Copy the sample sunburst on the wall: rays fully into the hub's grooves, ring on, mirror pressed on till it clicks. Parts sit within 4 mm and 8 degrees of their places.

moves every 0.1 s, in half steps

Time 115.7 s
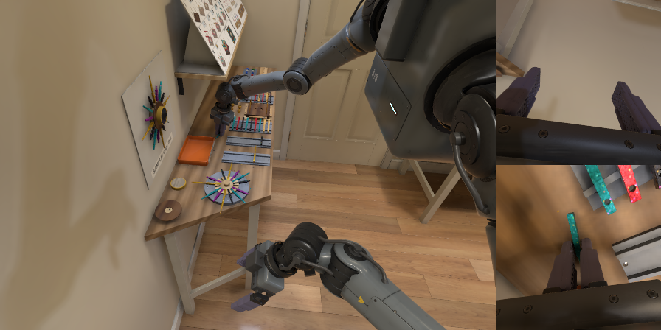C541 R474698526487599506589515458007e548604479 L500662330444583505490500400094e581603255

hold
hold
R499496497
R504482486500506500500
R512472472500514500500
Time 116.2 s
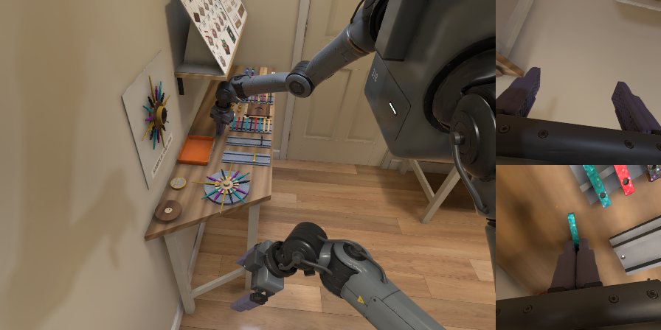C541 R474695524487599507588515455006e550606478 L499662330444583505490500400094e581603255

R521480450498532499500
R524490428498552496500
R526496418496564495500
R526496418495572497500
R520496423495576497500
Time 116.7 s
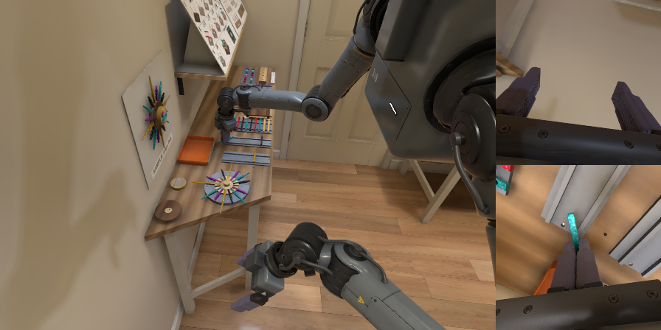C541 R481693505494599509551511415006e562619462 L500662330444583505490500400094e581603255

R513496424495576497500
R505496426495574497500
R500498426494574499500
R492496428494574499500
R486496426496574500500
